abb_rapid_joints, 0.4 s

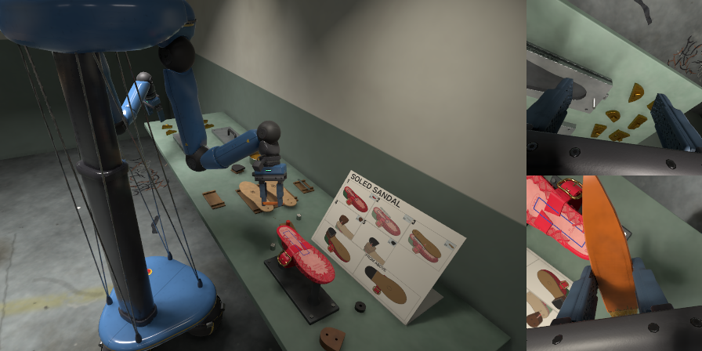R joints 88 3 124 -17 -112 -109, 32 -600 1043, -27 -24 -93, -24 96 -18, 42. L joints 17 6 115 0 -103 -28, 492 343 1007, 28 9 -95, 17 97 14, 94. Torso joints 786. Base. Camera -746 -951 1641, 77 38 -51, 46 -89 4
T_ROB_R: MoveAbsJ [88.0,3.1,124.1,-17.4,-112.3,-109.0], vmax, fine, tool0;
T_ROB_R: g_MoveTo 42.5;
T_ROB_L: MoveAbsJ [17.1,5.5,114.8,-0.1,-103.0,-28.3], vmax, fine, tool0;
T_ROB_L: g_MoveTo 94.0;
Set_torso [785.6];
Set_base [0.0,0.0,0.0];

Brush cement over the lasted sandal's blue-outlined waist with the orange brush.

T_ROB_R: MoveAbsJ [97.3,14.0,114.3,-20.9,-110.5,-131.1], vmax, fine, tool0;
T_ROB_R: g_MoveTo 32.6;
Set_base [0.0,0.1,0.0];
